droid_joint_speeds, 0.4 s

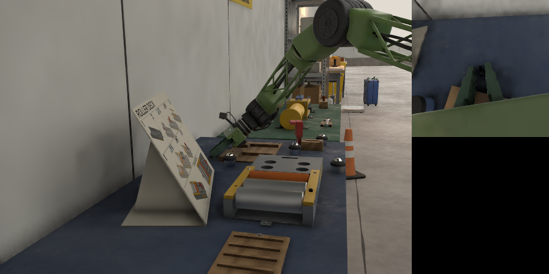R joints 16 68 65 71 49 63, 1166 -132 9, 50 60 -63, 77 -64 -1, 19. Torso joints 694. Base. Camera 130 893 384, 70 -68 -21, -70 -71 -3

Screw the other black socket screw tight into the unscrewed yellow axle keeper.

[0.00, 0.01, -0.01, 0.00, 0.00, 0.00, 0.93, 0.000, 0.000, 0.000, 0.000]
